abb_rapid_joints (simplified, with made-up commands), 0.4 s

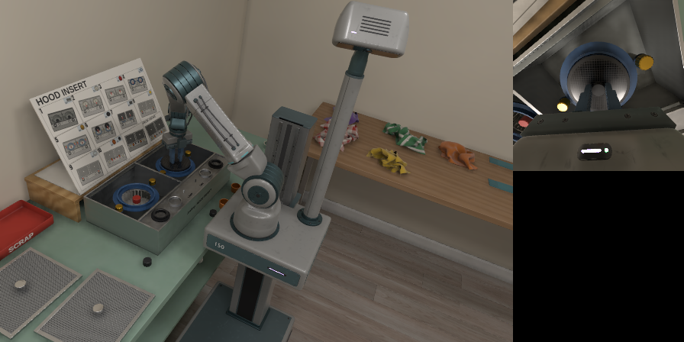R joints 81 45 -46 108 46 47 -37, -149 -442 945, 1 -1 -100, -90 44 -1, 25. Torso joints 592. Base. Camera 989 264 1834, -79 -25 -56, -40 90 16
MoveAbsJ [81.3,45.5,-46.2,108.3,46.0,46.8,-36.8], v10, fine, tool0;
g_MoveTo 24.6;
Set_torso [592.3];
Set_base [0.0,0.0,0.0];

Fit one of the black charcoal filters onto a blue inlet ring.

MoveAbsJ [81.5,45.7,-45.9,108.2,46.1,46.6,-36.9], v10, fine, tool0;
g_MoveTo 0.3;
